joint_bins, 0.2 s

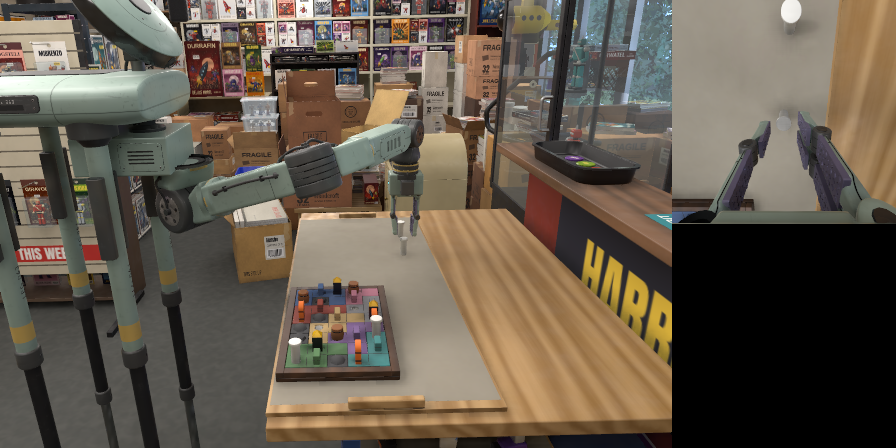R joints 35 109 -88 93 -71 91 -32, 744 119 86, 0 0 -100, 100 -1 0, 34. Torso joints 619. Base. Camera 564 -1132 550, 0 94 -34, 100 -1 -2

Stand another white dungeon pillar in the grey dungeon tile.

128 126 126 130 126 126 129 73 128 128 128 128
